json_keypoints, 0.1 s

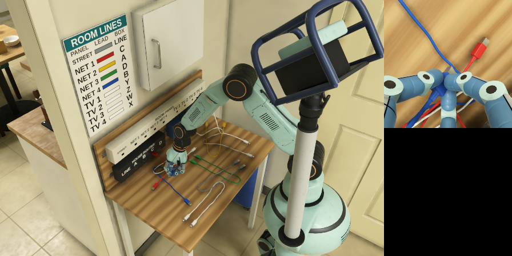R 499 167 86, 18 21 -96, 95 22 22, 7, tips 0 -15 146, 3 2 145, -13 8 146. Base. Camera -186 913 1200, 46 -61 -64, -80 -60 -1
{"arm": {"points": [477.3, 142.1, 201.5, 486.4, 164.0, 83.1, 511.6, 169.8, 89.0], "thumb": [0.0, -14.9, 145.8], "index": [3.3, 2.1, 144.7], "middle": [-12.6, 8.2, 145.9]}, "base": [0.0, 0.0, 0.000]}

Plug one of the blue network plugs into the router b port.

{"arm": {"points": [476.8, 145.2, 198.5, 500.0, 166.8, 82.4, 519.1, 168.1, 88.2], "thumb": [-1.0, -7.9, 142.7], "index": [2.0, 1.9, 144.3], "middle": [-3.7, -0.8, 140.0]}, "base": [0.1, 0.0, 0.000]}
